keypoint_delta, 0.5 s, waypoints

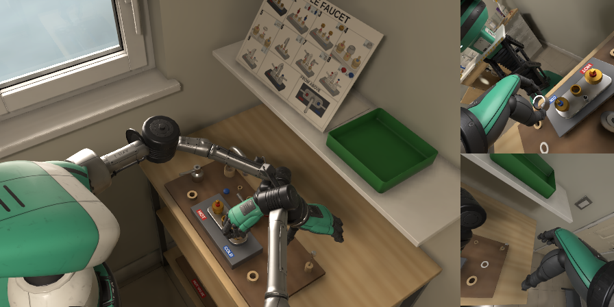R 200 909 597, 0 100 0, 95 0 31, 96, tips 15 -12 123, 21 106 124, 4 106 125, -13 107 122, -28 104 102. L 44 1094 734, 0 100 0, 93 0 37, 29, tips 15 -24 124, 24 -69 125, 6 -68 125, -10 -42 56, -22 -41 51. Base. Camera 1237, 1 73 69, 100 -2 0

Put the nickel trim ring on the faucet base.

R500500500 L466504572489500481512500522t501489498i499507498m500504499r500500500l501501500 B500500500
